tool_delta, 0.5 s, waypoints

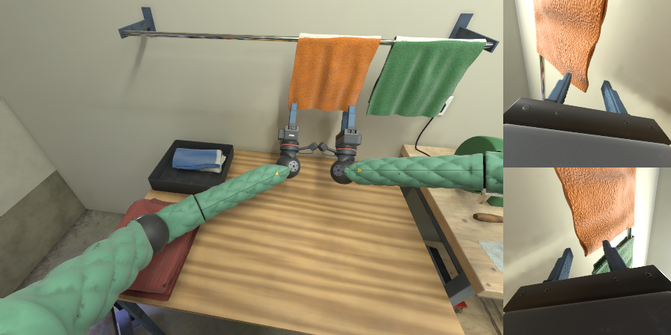R 336 388 726, 10 -71 70, -10 -71 -70, 56. L 150 397 763, 10 -71 69, 11 70 70, 57. Base. Head 0 41. Camera 1531, 0 66 75, 100 0 0

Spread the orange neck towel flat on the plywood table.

R501502511499500500472 L501497511499499501471 B500500500 E501500
